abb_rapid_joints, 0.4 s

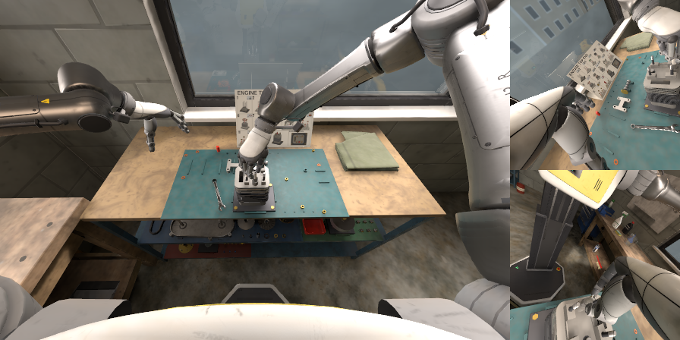R joints 111 36 -130 96 -8 49 60, 493 3 224, 1 0 -100, -76 65 0, 6, tips 16 34 134, 17 67 136, 7 46 77, -11 44 71. L joints 74 89 -76 130 77 -44 30, 580 288 296, 0 0 -100, -81 58 0, 104, tips 8 13 132, 25 -115 134, 7 -115 134, -11 -116 130. Torso joints 826. Base. Head 0 50. Camera 134 4 670, 64 0 -77, 0 -100 0
T_ROB_R: MoveAbsJ [110.9,36.3,-129.6,96.3,-8.3,49.2,60.4], vmax, fine, tool0;
T_ROB_R: g_MoveTo 5.8;
T_ROB_R: Set_thumb [15.9,34.3,134.4];
T_ROB_R: Set_index [16.6,66.8,135.7];
T_ROB_R: Set_middle [6.9,46.0,77.3];
T_ROB_R: Set_ring [-10.7,43.7,71.0];
T_ROB_L: MoveAbsJ [74.0,88.8,-75.9,129.5,76.8,-44.1,30.1], vmax, fine, tool0;
T_ROB_L: g_MoveTo 103.7;
T_ROB_L: Set_thumb [8.4,12.8,131.9];
T_ROB_L: Set_index [24.7,-114.8,133.8];
T_ROB_L: Set_middle [6.8,-115.2,133.9];
T_ROB_L: Set_ring [-10.9,-115.9,129.7];
Set_torso [826.0];
Set_base [0.0,0.0,0.0];
Set_head [-0.1,50.0];

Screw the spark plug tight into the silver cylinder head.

T_ROB_R: MoveAbsJ [110.7,35.3,-129.3,94.6,-9.1,52.2,58.5], vmax, fine, tool0;
T_ROB_R: g_MoveTo 6.3;
T_ROB_R: Set_thumb [16.2,34.7,134.5];
T_ROB_R: Set_index [16.5,66.4,135.6];
T_ROB_R: Set_middle [6.9,46.9,79.5];
T_ROB_R: Set_ring [-10.7,43.4,70.8];
T_ROB_L: MoveAbsJ [74.0,88.7,-76.0,129.4,77.0,-44.0,29.9], vmax, fine, tool0;
T_ROB_L: Set_thumb [8.3,12.5,132.1];
T_ROB_L: Set_index [24.7,-114.7,133.7];
T_ROB_L: Set_middle [6.8,-115.3,133.9];
T_ROB_L: Set_ring [-10.9,-116.0,129.6];
Set_base [0.0,-0.1,0.0];
